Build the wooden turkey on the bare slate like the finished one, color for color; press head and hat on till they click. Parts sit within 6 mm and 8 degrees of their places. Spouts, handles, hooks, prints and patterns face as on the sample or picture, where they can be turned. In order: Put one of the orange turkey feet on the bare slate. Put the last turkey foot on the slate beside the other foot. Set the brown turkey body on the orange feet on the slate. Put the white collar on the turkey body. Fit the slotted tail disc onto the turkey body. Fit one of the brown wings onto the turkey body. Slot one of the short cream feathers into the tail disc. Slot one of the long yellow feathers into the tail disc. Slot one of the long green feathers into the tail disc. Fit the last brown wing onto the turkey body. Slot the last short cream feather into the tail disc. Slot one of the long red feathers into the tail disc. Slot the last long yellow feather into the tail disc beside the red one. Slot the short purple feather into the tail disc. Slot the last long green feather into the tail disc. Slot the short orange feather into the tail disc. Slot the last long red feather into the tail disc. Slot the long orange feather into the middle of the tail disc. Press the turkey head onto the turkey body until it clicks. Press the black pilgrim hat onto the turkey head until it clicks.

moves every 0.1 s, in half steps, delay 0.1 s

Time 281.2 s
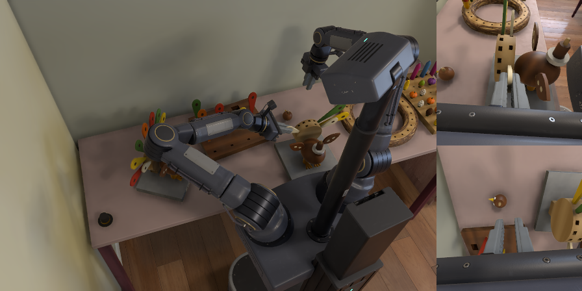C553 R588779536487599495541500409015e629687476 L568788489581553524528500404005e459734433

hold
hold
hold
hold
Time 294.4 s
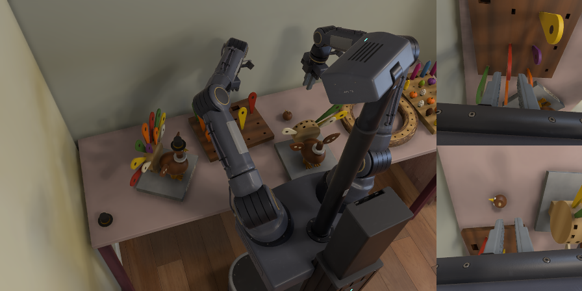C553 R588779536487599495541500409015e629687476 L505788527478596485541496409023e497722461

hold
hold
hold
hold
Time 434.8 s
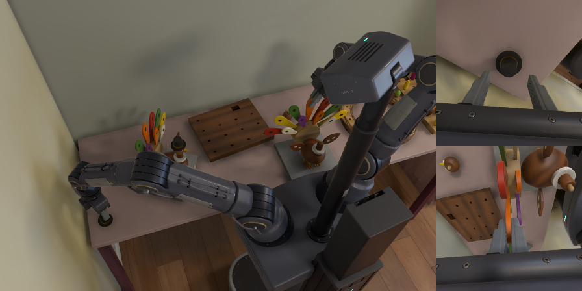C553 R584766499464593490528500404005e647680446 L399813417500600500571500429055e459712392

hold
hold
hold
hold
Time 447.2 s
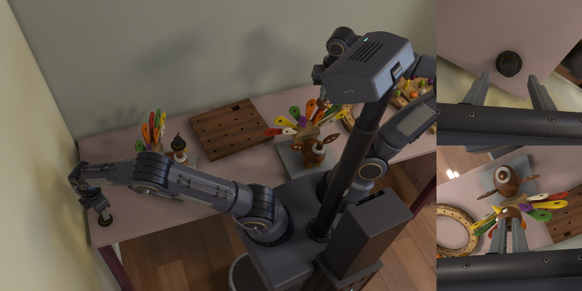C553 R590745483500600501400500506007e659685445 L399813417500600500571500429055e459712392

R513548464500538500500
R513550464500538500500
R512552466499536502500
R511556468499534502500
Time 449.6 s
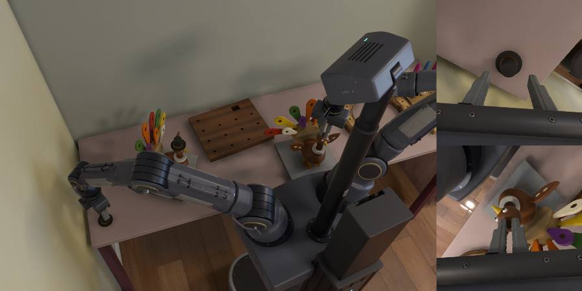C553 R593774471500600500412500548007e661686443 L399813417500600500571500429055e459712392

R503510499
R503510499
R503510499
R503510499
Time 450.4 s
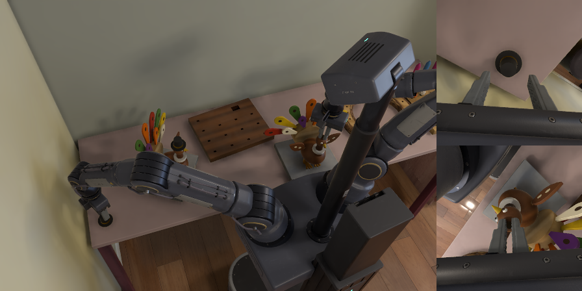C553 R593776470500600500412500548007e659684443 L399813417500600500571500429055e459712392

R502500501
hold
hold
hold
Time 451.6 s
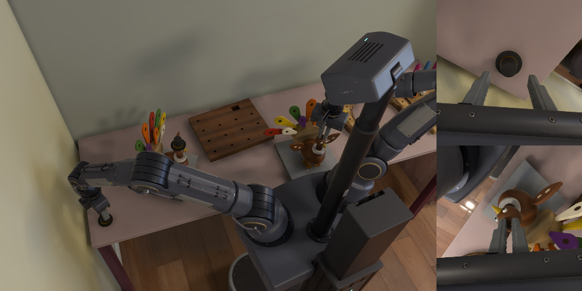C553 R593776471500600500412500548007e659685443 L399813417500600500571500429055e459712392

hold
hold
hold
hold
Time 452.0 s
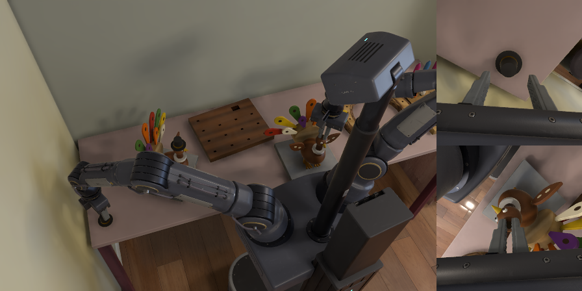C553 R593776471500600500412500548007e659685443 L399813417500600500571500429055e459712392

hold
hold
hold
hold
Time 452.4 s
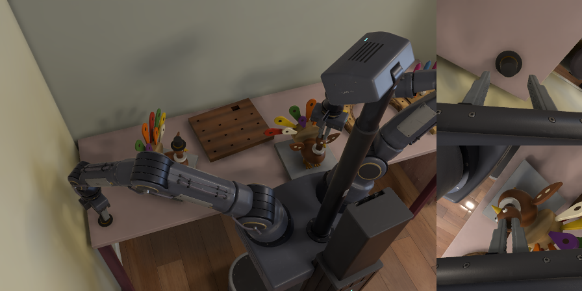C553 R593776471500600500412500548007e659685443 L399813417500600500571500429055e459712392

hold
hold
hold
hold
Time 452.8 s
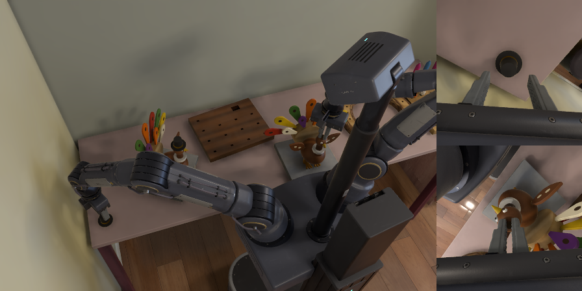C553 R593776471500600500412500548007e659685443 L399813417500600500571500429055e459712392

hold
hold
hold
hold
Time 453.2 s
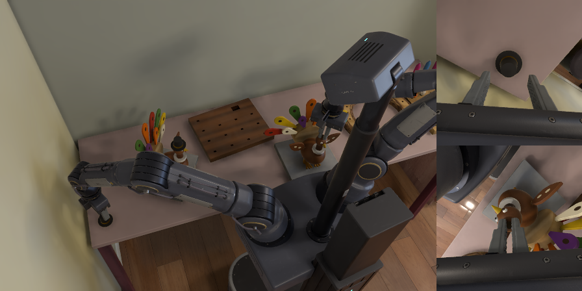C553 R593776471500600500412500548007e659685443 L399813417500600500571500429055e459712392

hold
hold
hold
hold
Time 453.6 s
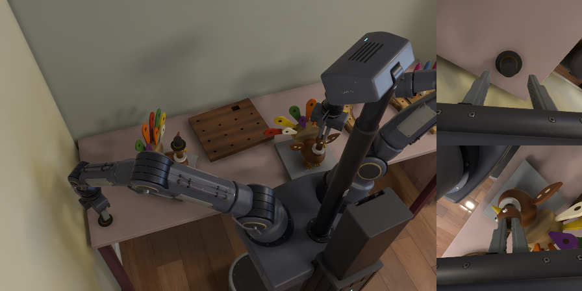C553 R593776471500600500412500548007e659685443 L399813417500600500571500429055e459712392

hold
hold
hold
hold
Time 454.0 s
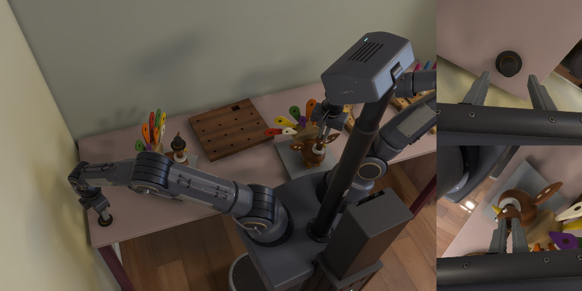C553 R593776471500600500412500548007e659685443 L399813417500600500571500429055e459712392

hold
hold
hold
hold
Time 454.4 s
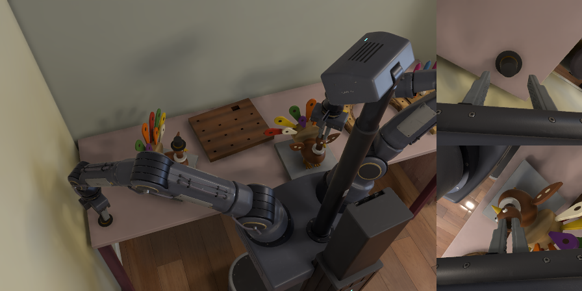C553 R593776471500600500412500548007e659685443 L399813417500600500571500429055e459712392

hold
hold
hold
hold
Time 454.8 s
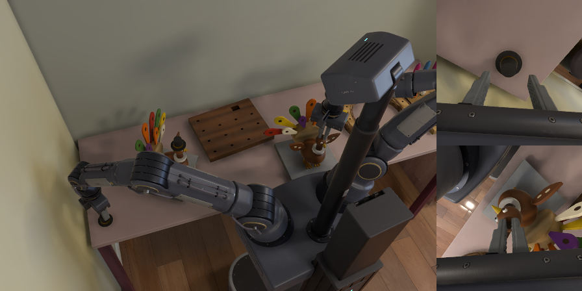C553 R593776471500600500412500548007e659685443 L399813417500600500571500429055e459712392

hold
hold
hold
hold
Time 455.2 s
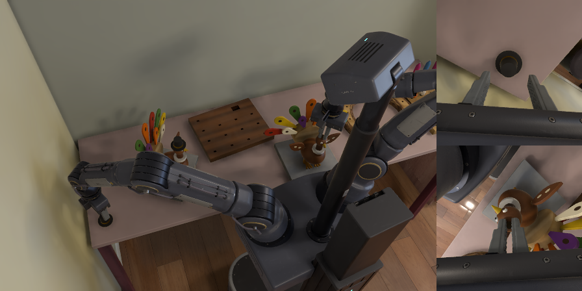C553 R593776471500600500412500548007e659685443 L399813417500600500571500429055e459712392

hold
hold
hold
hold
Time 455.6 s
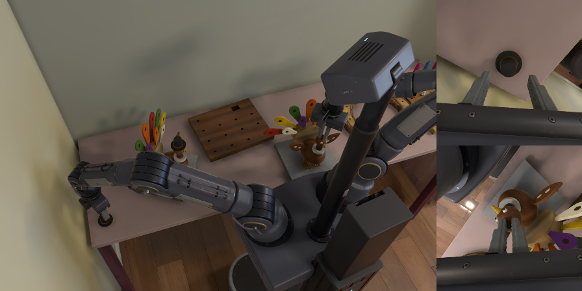C553 R593776471500600500412500548007e659685443 L399813417500600500571500429055e459712392

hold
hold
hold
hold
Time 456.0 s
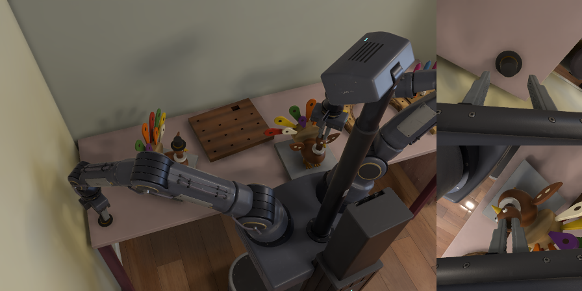C553 R593776471500600500412500548007e659685443 L399813417500600500571500429055e459712392

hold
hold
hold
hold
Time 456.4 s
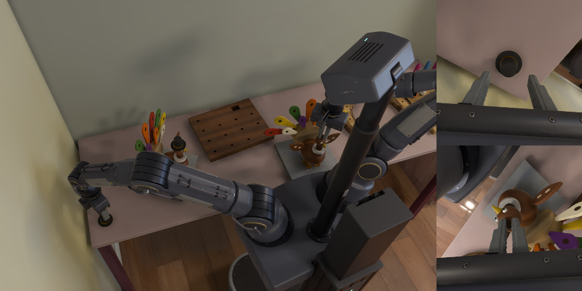C553 R593776471500600500412500548007e659685443 L399813417500600500571500429055e459712392

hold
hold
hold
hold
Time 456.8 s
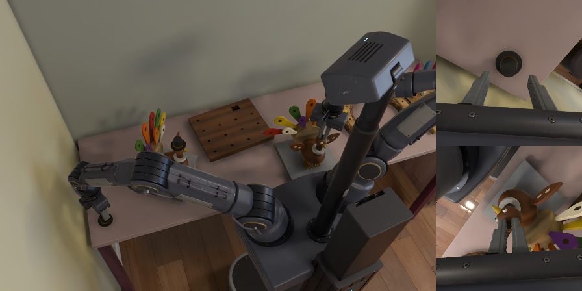C553 R593776471500600500412500548007e659685443 L399813417500600500571500429055e459712392

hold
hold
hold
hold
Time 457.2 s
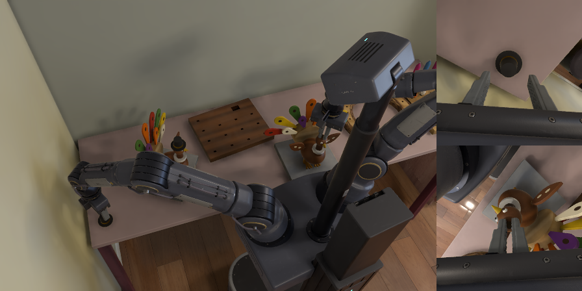C553 R593776471500600500412500548007e659685443 L399813417500600500571500429055e459712392

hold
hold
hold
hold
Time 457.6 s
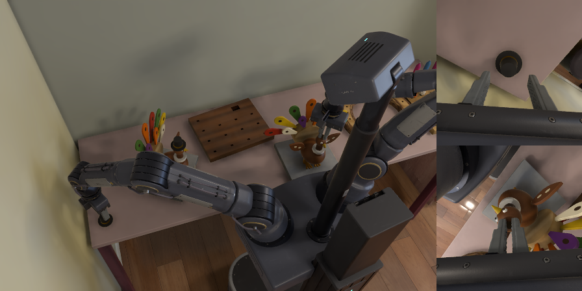C553 R593776471500600500412500548007e659685443 L399813417500600500571500429055e459712392

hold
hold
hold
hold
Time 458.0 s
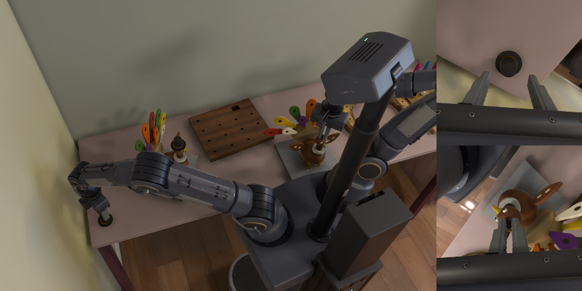C553 R593776471500600500412500548007e659685443 L399813417500600500571500429055e459712392

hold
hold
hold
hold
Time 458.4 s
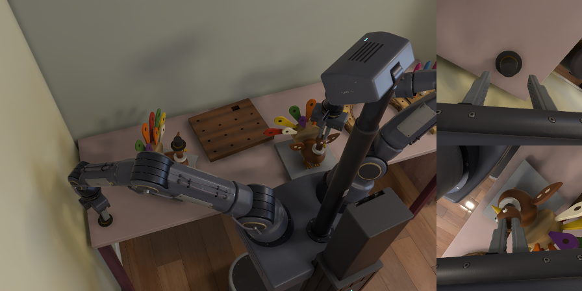C553 R593776471500600500412500548007e659685443 L399813417500600500571500429055e459712392

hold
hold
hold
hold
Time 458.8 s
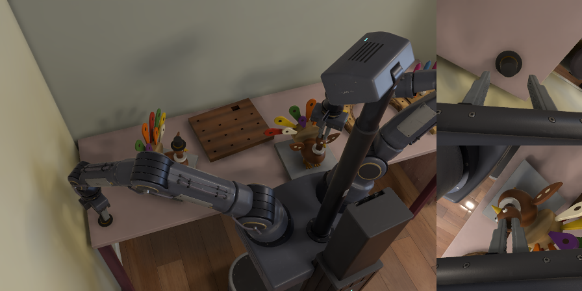C553 R593776471500600500412500548007e659685443 L399813417500600500571500429055e459712392

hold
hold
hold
R504500501
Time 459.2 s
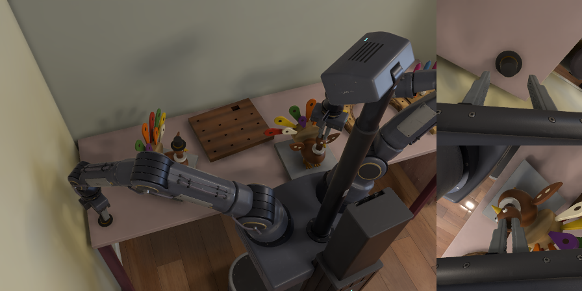C553 R593776471500600500412500548007e659685443 L399813417500600500571500429055e459712392

R504500501500500500511
hold
hold
hold
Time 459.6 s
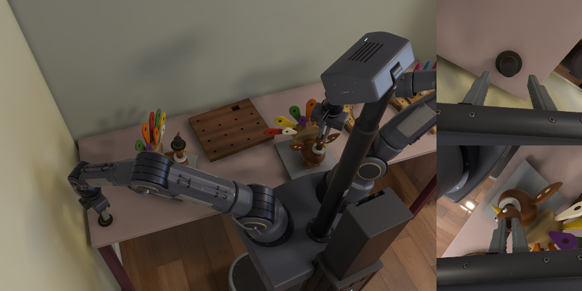C553 R593776471500600500412500548012e659685443 L399813417500600500571500429055e459712392

hold
hold
hold
R503488499
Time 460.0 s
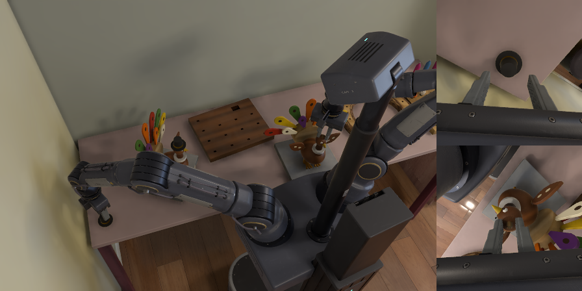C553 R593776471500600500412500548018e659685443 L399813417500600500571500429055e459712392

R503476499
R504460499
R509446503
R530444512
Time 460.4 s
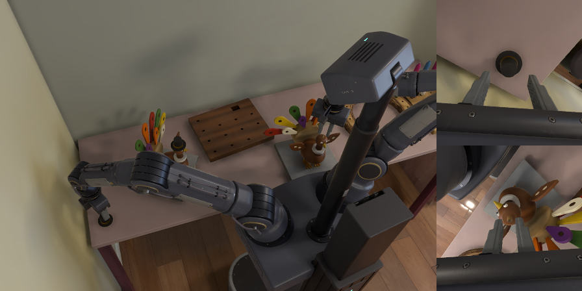C553 R594768471500600500412500548018e663687442 L399813417500600500571500429055e459712392

R552450522
R573460534
R587468541e554540472
R595474544e550540473
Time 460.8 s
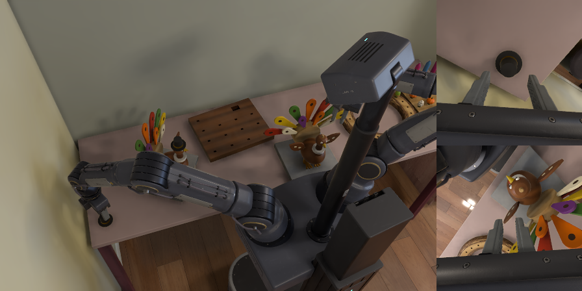C553 R608759478500600500412500548018e675695436 L399813417500600500571500429055e459712392

R597480544e540534472
R595482544e529528472
R594482546e521524476
R596482546e517518481
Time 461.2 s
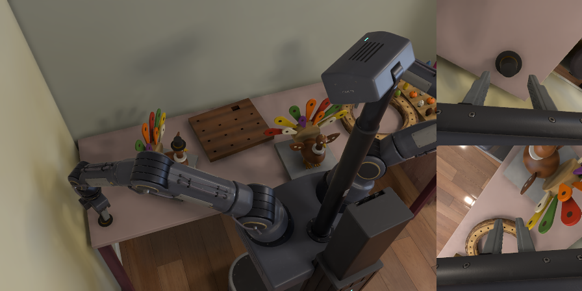C553 R629754488499600500412499548018e682702430 L399813417500600500571500429055e459712392

R594482546e513514488
R584486540e507508492
R571488533e505506498
R551490524
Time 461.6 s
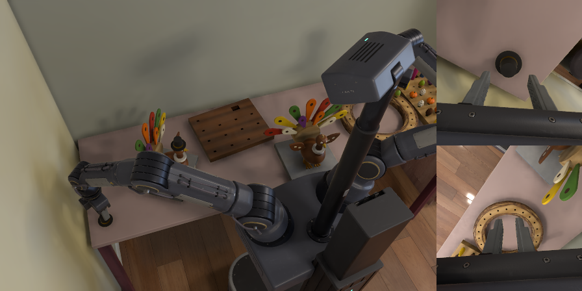C553 R647751497499600500412499548018e684704429 L399813417500600500571500429055e459712392

R530494512
R513498505
R506500502
hold
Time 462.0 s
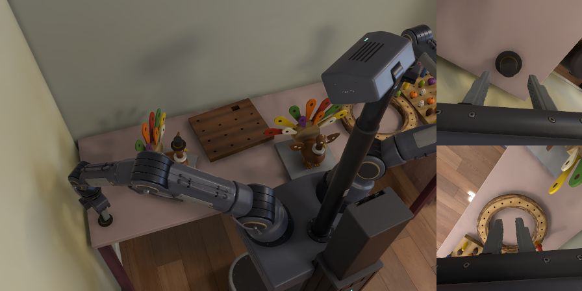C553 R651750498500600500412500548018e684704429 L399813417500600500571500429055e459712392

hold
hold
hold
R501500498
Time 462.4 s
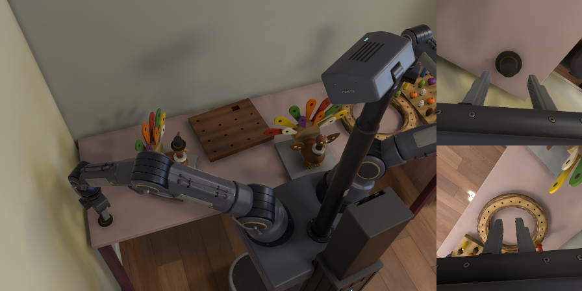C553 R651750499500600500412500548018e684704429 L399813417500600500571500429055e459712392

R499500497
hold
hold
hold
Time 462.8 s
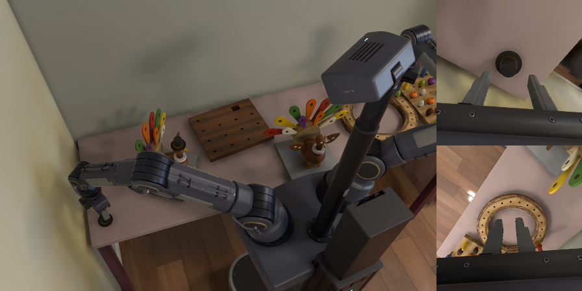C553 R651750498500600500412500548018e684704429 L399813417500600500571500429055e459712392

hold
hold
hold
hold
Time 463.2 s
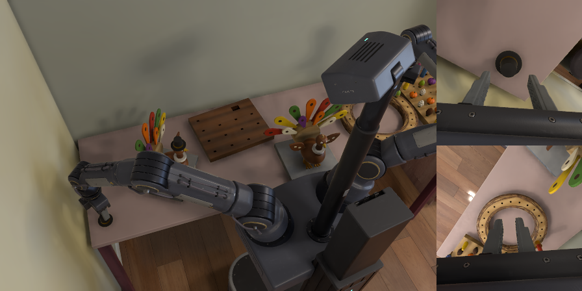C553 R651750498500600500412500548018e684704429 L399813417500600500571500429055e459712392

hold
hold
hold
hold
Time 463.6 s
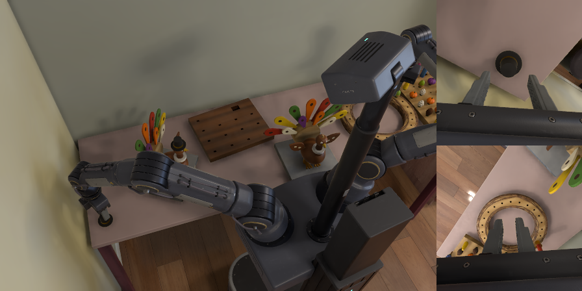C553 R651750498500600500412500548018e684704429 L399813417500600500571500429055e459712392

hold
hold
hold
hold
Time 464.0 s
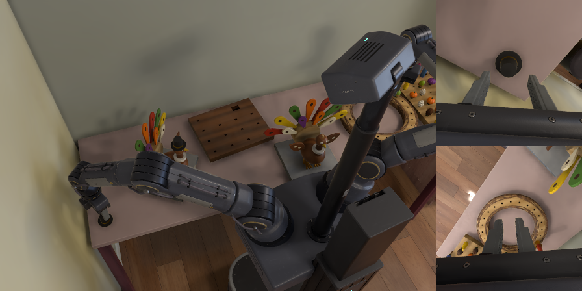C553 R651750498500600500412500548018e684704429 L399813417500600500571500429055e459712392

L501500498
L501508498
L502518501
L502530501
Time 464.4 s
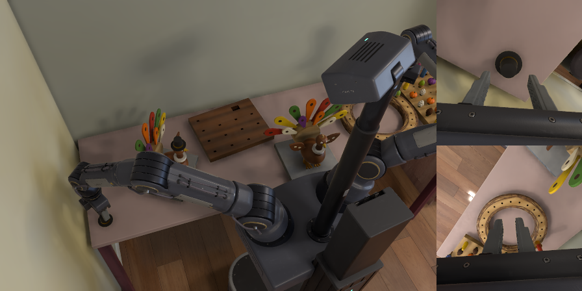C553 R651750498500600500412500548018e684704429 L399815417500600500571500429055e458713392

L502540501
L501544498
L501542498
L501532498
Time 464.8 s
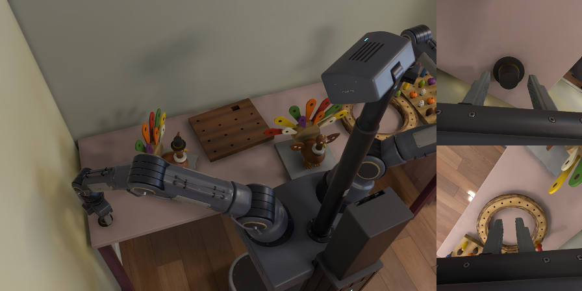C553 R651750498500600500412500548018e684704429 L399825417500600500571500429055e455718393

L502522501
L502510501
hold
hold
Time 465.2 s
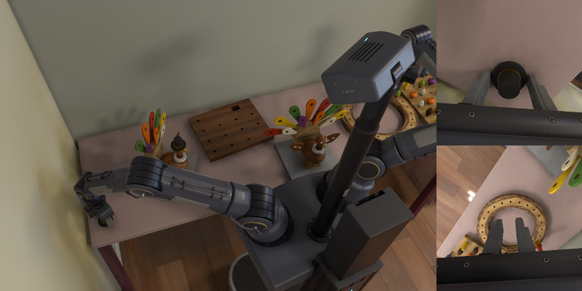C553 R651750498500600500412500548018e684704429 L399828417500600500571500429055e454720394

L501498498500500500460
L501498498500500500460
L501498498500500500460
hold
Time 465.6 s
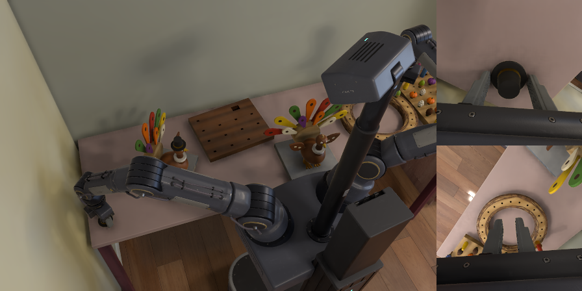C553 R651750498500600500412500548018e684704429 L399828417500600500571500429055e454720393

hold
L502500501500500500460
L502498501500500500466
hold
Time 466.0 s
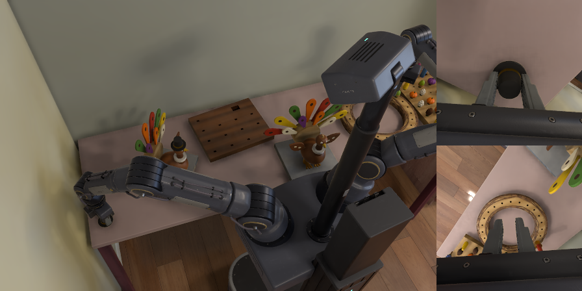C553 R651750498500600500412500548018e684704429 L399828417500600500571500429033e454720394

hold
L503488499
L503474499
L504452499
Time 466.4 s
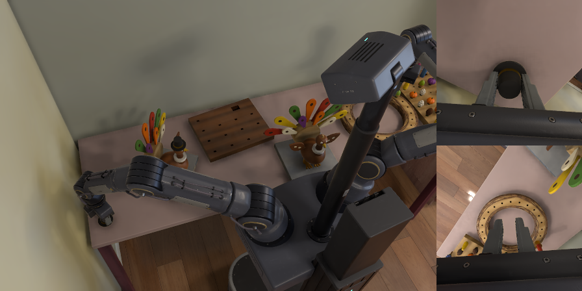C553 R651750498500600500412500548018e684704429 L399826417500600500571500429033e455718393

L508430501500502500500
L523414506500506500500
L540406512500508500500
L552406514500510500500e553434482
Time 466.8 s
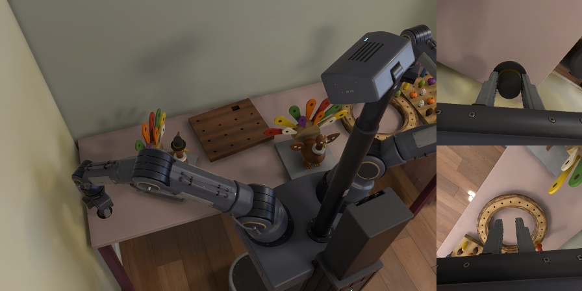C553 R650750498500600500412500548018e684704429 L404808418500600500568500427033e463706392

L557410514501512498500
L559412514501514498500
L562414517500514500500
L562414517500514500500
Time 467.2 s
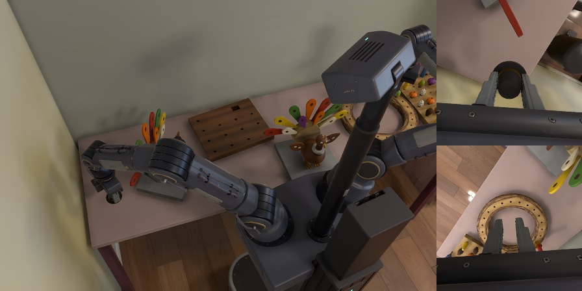C553 R651750498500600500412500548018e684704429 L417788422499600500560500420033e477693388

L562414515501512498500
L562412515501512498500
L564412518500514500500
L564412518498514499500
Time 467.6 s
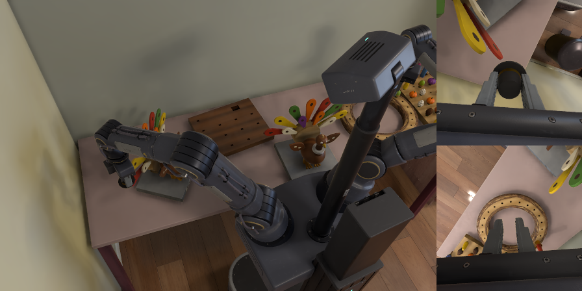C553 R651750498500600500412500548018e684704429 L430769426499600500552501415033e491684384

L564416516499514497500
L572422519501514498500
L577430521501514498500
L587442524500516500500
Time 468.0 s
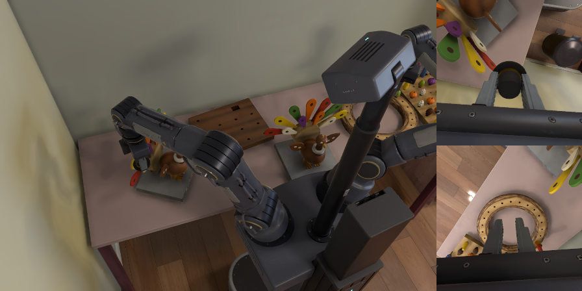C553 R651750498500600500412500548018e684704429 L446752430500600500542500409033e504679380

L591458525500514500500
L596472527501514498500
L600482529501514498500
L601492527501514498500
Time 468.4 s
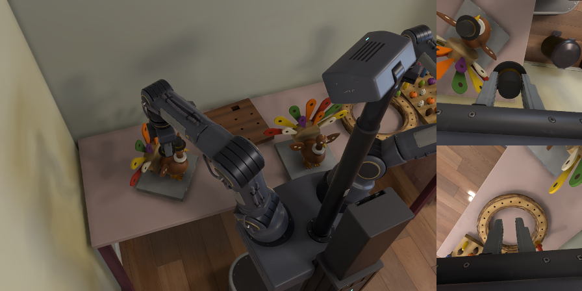C553 R651750498500600500412500548018e684704429 L467745436499600500532500405033e514678374

L603498527501514498500e529502483
L605500528500514500500e522502485
L602500529500512500500e511502487
L602500529501514498500
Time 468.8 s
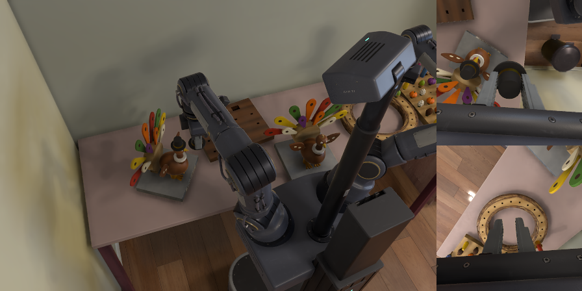C553 R651750498500600500412500548018e684704429 L490745442499600500522500402033e519678370

L602500529501514498500
L604500530501514498500
L604500530501514498500
L600500529501512498500
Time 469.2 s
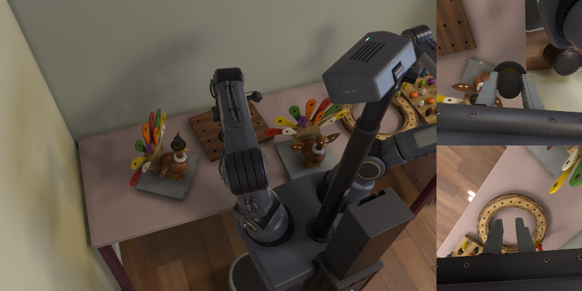C553 R651750498500600500412500548018e684704429 L513745449499600500511500401032e514679371

L602500529501514498500
L602502529501514498500
L604504530501514498500
L603508532501514498500
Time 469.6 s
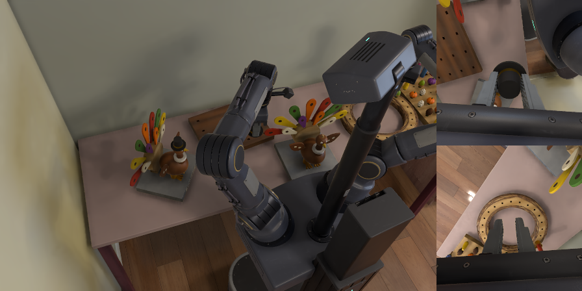C553 R651750498500600500412500548018e684704429 L536745455499600500501500400032e497681388

L599512531501512498500
L602518529501512498500
L603522527501514498500e519522627
L601526527501514498500e537524619
